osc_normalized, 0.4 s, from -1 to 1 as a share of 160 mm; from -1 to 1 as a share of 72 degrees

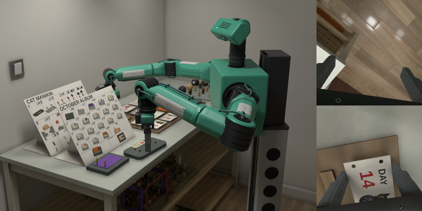R 680 -495 69, 2 0 -100, 85 -53 1, 73. L 458 406 252, 0 0 -100, 0 100 0, 110. Base. Camera 453 1839 876, -2 -95 -32, -100 2 0

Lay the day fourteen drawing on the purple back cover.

[-0.465, 0.232, 0.073, 0.000, 0.000, 0.000, -0.26, 0.000, 0.000, 0.000, 0.000, 0.000, 0.000, -1.00, 0.000, 0.000, 0.000]
